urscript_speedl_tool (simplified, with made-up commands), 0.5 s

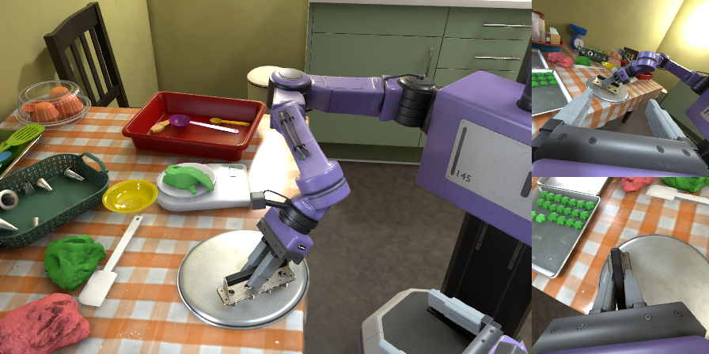R -19 643 589, -57 77 -28, -44 0 90, 19. L 198 522 392, -62 13 77, 75 -18 64, 94. Camera 712, 0 58 81, 100 -1 0

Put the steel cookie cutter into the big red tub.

right: speedl(in_tool([0.065, 0.025, -0.087, 0.00, 0.00, 0.00]), a=5)
right: rq_move(255)
left: speedl(in_tool([0.000, 0.000, 0.000, 0.00, 0.00, 0.00]), a=5)
left: rq_move(0)
